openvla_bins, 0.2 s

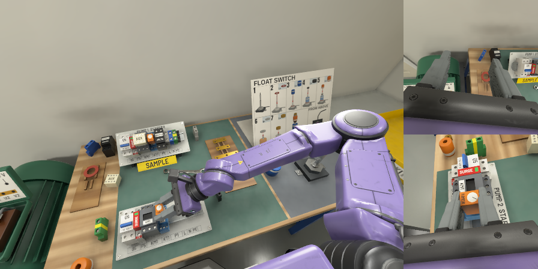R -121 221 468, -80 55 25, -28 -69 66, 27. L -562 -39 338, -6 -11 99, 100 -6 6, 64. Base. Camera 585, 0 -69 -72

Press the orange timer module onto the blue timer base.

127 130 130 127 127 129 0 128 128 128 128 128 128 173 128 128 128
